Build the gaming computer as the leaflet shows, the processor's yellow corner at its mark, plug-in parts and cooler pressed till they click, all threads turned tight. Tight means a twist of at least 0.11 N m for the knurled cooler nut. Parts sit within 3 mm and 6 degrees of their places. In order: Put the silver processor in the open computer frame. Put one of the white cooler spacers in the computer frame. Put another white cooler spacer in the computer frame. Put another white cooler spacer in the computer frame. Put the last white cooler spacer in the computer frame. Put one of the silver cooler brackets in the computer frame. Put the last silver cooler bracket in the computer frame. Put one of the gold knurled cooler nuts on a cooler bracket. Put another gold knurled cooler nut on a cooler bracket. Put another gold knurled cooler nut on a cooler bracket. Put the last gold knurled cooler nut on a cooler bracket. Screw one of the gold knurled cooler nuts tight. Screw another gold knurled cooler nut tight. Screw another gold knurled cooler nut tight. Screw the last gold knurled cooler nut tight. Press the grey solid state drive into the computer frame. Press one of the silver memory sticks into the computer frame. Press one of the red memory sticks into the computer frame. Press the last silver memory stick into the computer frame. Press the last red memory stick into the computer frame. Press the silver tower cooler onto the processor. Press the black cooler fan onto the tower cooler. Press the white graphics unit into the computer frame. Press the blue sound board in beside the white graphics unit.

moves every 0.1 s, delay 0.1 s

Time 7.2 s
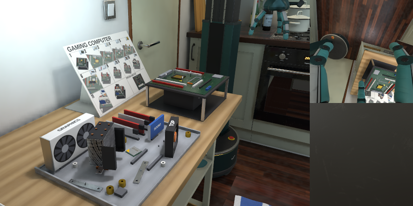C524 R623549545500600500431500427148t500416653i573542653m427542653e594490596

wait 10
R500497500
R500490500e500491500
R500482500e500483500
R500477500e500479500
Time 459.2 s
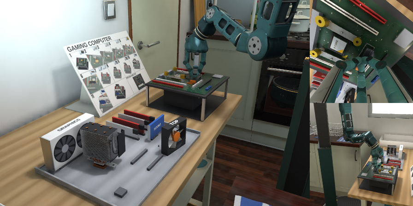C524 R538586519498600499584502445000t500493653i507504653m493504653e580541450

R500504500
R500504499i495497497
hold
R501504499
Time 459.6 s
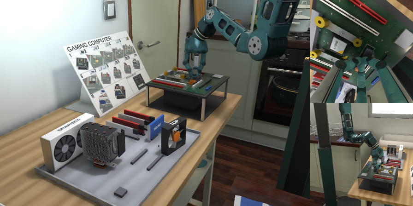C524 R538587519497600500584502445000t500493653i506504653m493504652e580541450

R503504499t500504498
R504503499
R505503499
Ri496498498
R502504500
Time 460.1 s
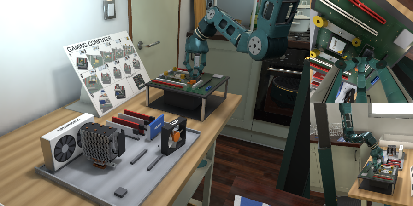C524 R539587519497600500584502445000t500492653i506503652m493504652e580541449

hold
R501506500t500503498
hold
R501506499i497498498
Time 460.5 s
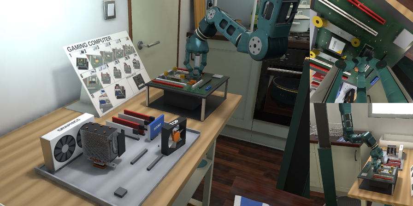C524 R539587519497600500584502445000t500492653i506503652m493504652e580541449

Rt500503498
hold
Rt500503498
hold
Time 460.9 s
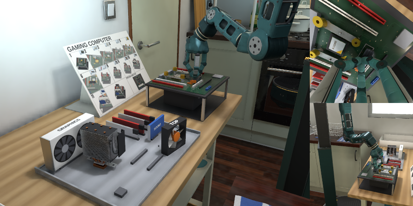C524 R539587519497600500584502445000t500492652i506504652m493504652e580541449

R501507499m504498498
R501509500
R501511499
R502512499
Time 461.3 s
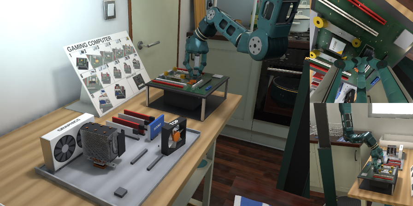C524 R539587519497600500584503445000t500492652i506504652m493504651e580541450

R502514499i497498499
R502516499
R502517499
hold
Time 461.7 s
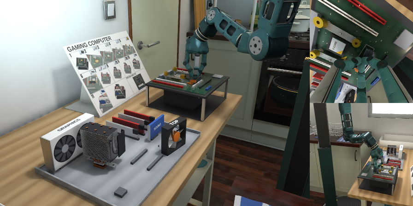C524 R539587519497600501584503445000t500492652i506504651m493504651e580541450

R502515499t500502498
R502512499
R502509499i498499499
R502506499
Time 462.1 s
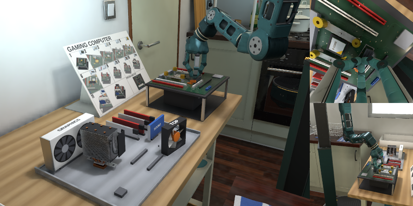C524 R539587519497600500584503445000t500492651i506504651m493504651e580541450

R502505498
hold
R502505499
hold
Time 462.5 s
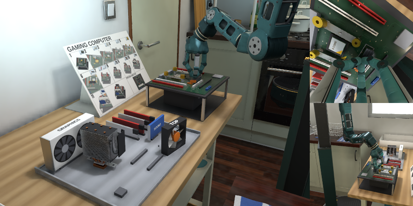C524 R539587519497600500584502445000t500492651i507504651m493504651e580541449

hold
hold
hold
R501499499t500503499
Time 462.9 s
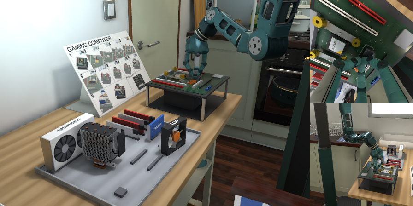C524 R539587519497600500584502445000t500492651i507504651m493504651e580541449

R501494499m503498499
R500494500
Ri497498499
Rt500499501i502501502m502499501
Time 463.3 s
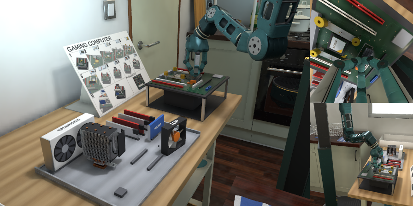C524 R539585519498600499584502445000t500492651i507504651m493504652e580541450

hold
Rt500492500i507504501m495503500
Rt500487500i510506500m490506500
Rt500484500i513508500m486508500
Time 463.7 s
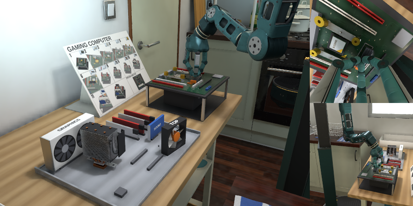C524 R539585519498600499584502445007t500487652i511506653m491505652e580541450

Rt500487500i512507500m487507500
Rt500493500
Rt500498500i503502500
hold
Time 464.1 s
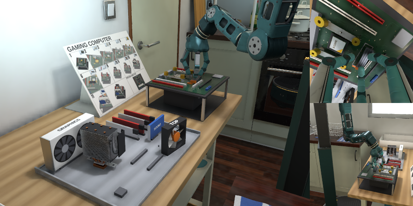C524 R539585519498600499584502445038t500472652i524514653m478513652e580541450

Rt500501500
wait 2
R504501500500497499500t500497500i503501499m497502500
R509502499500495499500i502501499
R510503499501494499500
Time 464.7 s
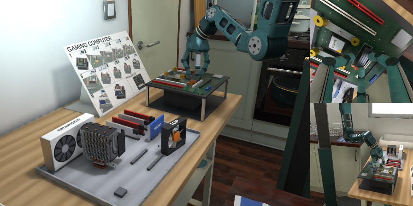C524 R540586519498600499585501447041t500471652i525514652m476514652e580541450

R508505499500494499500
R505508500500496499500
R502510501
R500507500
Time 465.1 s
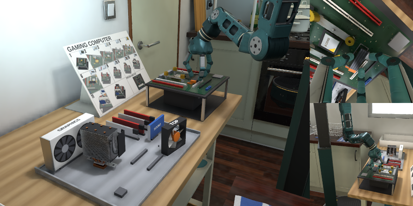C524 R543588518500600500588500453044t500470652i526515652m474515652e581541449

hold
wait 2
Rt500505500i496498500m503499501
hold
Rt500505500
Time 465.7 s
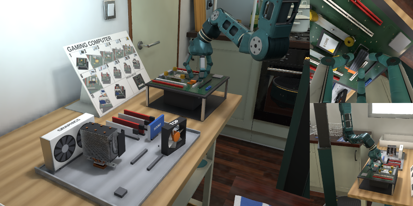C524 R543589518500600499588500453042t500471652i525515652m474515652e581541449

Rt500505500i496498500m503498500
Rt500505500m504498500
Rt500505500i496498500
Rt500499500i499499500
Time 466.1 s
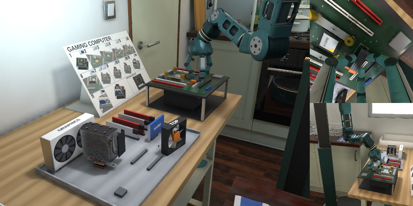C524 R543589518500600499588500453034t500477653i521512652m476514652e581541449

Ri501500500m503498501
hold
Rm503498501
Rm504498501
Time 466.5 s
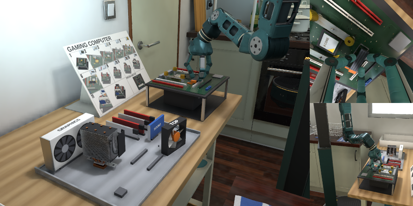C524 R543588518500600499588500453034t500476653i522513653m478513652e581541449

Rm504498500
Rm505497500
hold
Rm505497500
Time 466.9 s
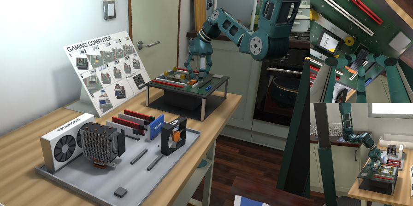C524 R543588518500600499588500453032t500475653i522513653m480512653e581541449

hold
Rm505497500
Rm505497500
hold
Rm505497500
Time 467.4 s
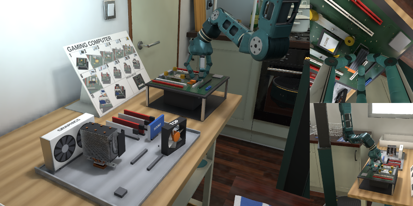C524 R543588518499600499588500453030t500475653i522513653m483510653e581541449

Rm505497500
Rm506497500
hold
Rm506496499
Rm507496499
hold
Rm506496499
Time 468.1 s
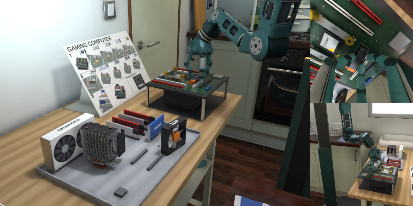C524 R543588518499600499588500453028t500474653i522513653m486508654e581541449

Rm507496499
hold
Rm507496499
Rm508496498
hold
Rt500506498i496498498m507496496
Rt500508497i492496497m508495494
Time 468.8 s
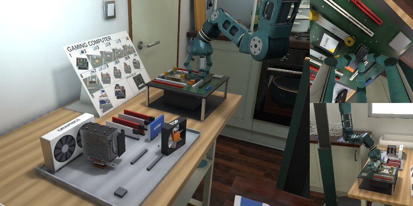C524 R543588518499600500588500453025t500474653i522513653m491505654e581542449

hold
Rm509495495
Rm510494495
Rt500508497i498499499m511494494
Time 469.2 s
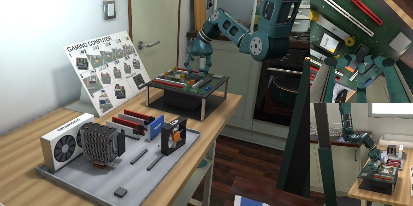C524 R543589518499600500589501453019t500475652i515508650m490506653e581542449

Rt500509497i497498498m512493493
R500503501500501499500t500510496i496498498m513492492
R499502501500502499500
R498502501500503499500t500511496i496498499m515491491
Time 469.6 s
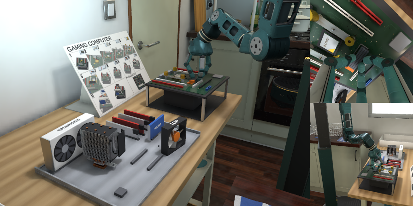C524 R543589518499600500588501453016t500476652i512507648m490506653e581542449

R496502502t500509497i496498498m516491490
R496503502
R497504501499500500500t500511496i496497497m517490489
hold
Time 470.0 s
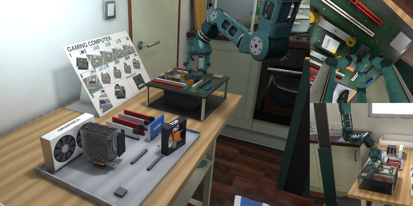C524 R542588518500600500587500451010t500478651i509505647m493504652e580541449

hold
R498503501m515491490
R498501501t500508497i502501502m509495493
R498495501t500503500i508505505m497502498
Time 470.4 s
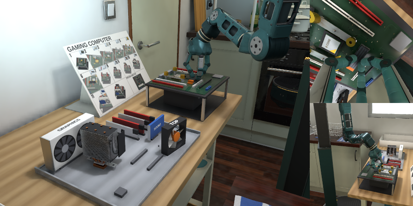C524 R542588518499600500587501451008t500479651i507504645m493504652e580541449

R498489500t500500501i512507507m489506500
R493490500t500499501i510506505m488507501
R490495500t500498501m489506502
R493499500m495503501
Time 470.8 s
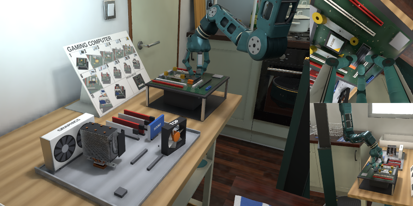C524 R540585519500600500587500451024t500478652i518510652m483510652e580541450

R497500500m499501500
hold
hold
Rt500503500i498499500m502499500
Rt500505500i496498500m504498500
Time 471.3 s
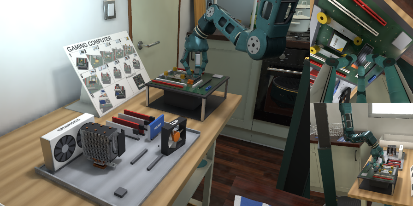C524 R539585519500600499587500451028t500478653i519511652m481511652e579541451

Rt500505500m504498500
Rt500505500i496498500m504497500
Rt500505500i496498500m504497500
Rt500505500i496498500m504497500
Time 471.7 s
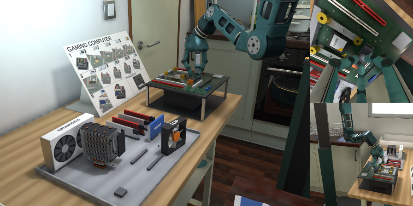C524 R539585519500600500587500451017t500484653i515509652m485509653e579541451

Rt500505500i496497500m505497500
Rt500505500i496497500m505497500
Rt500505500i496497500m505497500
Rt500505500i495497500m505497500
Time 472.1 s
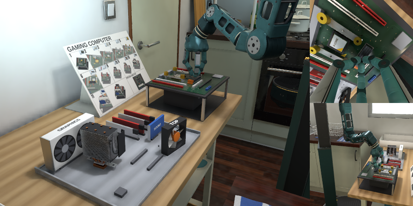C524 R539585519500600500587500451005t500490653i510506653m490506653e579541451

Rt500504500i495497500m505497500
R500501499t500502499i498499499m502499499
Rt500506497i494496496m507496496
hold
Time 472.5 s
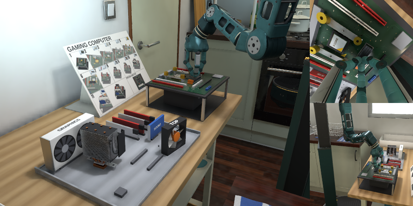C524 R539585518500600500587500451000t500492653i508504653m493504654e579541451

hold
R499501500
hold
R500502499
R500504499
R500505499
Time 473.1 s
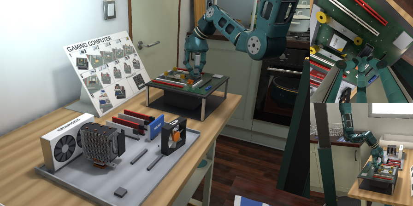C524 R539586518500600500587500451000t500493653i507504653m493504653e579541450

R500504500
R500503500t500511495i488493493m513493493
Rt500523486i474485480m527484479
R500503501t500532476i463479464m538478463
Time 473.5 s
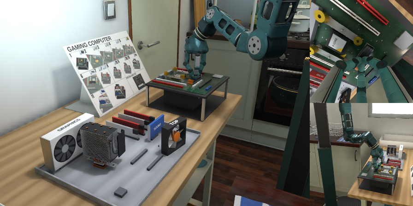C524 R539587518500600500587500451000t500493653i507504653m493504653e579541450

R501503502t500533475i463478462m538478461
hold
R502502501
hold
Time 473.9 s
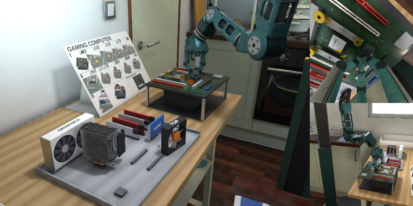C524 R539587519499600500587500451000t500495652i505503652m495503652e579541450

R501502500
R500503500
R501504500
R501505500
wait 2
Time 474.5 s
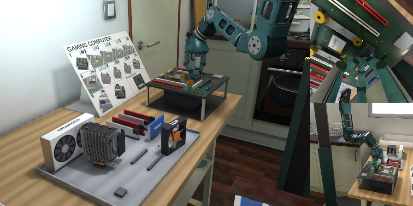C524 R539587519499600500587501451000t500495652i505503652m495503652e580541450

R501507500
R501509500
R501512500
R501514500
hold
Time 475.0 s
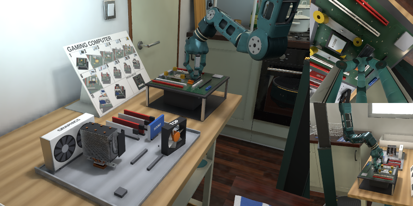C524 R539587518499600500587501451000t500495652i505503652m495503652e580541450

hold
R501511501
R501508501
R501506501
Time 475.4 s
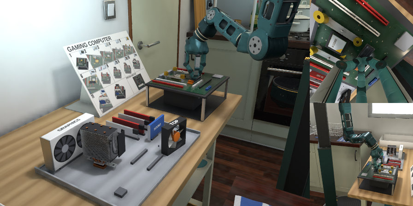C524 R539587518499600500587501451000t500495652i505503652m495503652e580541450

R501504501
hold
hold
R500489500t500531476i464479463m537479462
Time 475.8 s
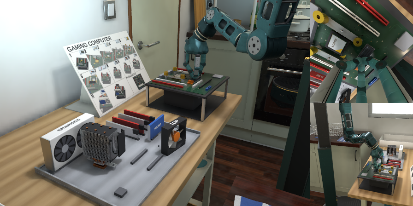C524 R539587519499600500587500451000t500495652i505503652m495503652e580541450

R497477497500499499500t500522483i472484475m528484474
R481475485500497500500t500503495i493496493m508496492
R466485470500494500500t500489500i508505500m492505500
R456497460500491500500t500488501i510506501m490506501
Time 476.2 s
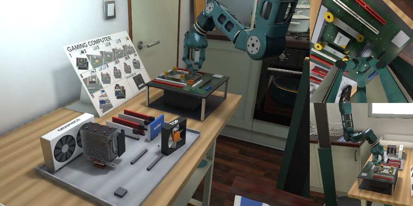C524 R536580516500600500588500453000t500493652i506503651m494503652e579541451

R453505458500490500500
R452509458500489500500
R452510459499488500500t500499500
R452510459499487501500
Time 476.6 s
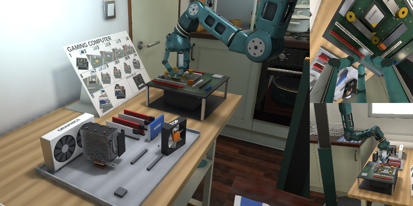C524 R517581499501600500594500466019t500482652i515509652m485509653e577541447

R452510458499487501500
R452510458500487501500
R452510458500488501500
R452512458499490501500
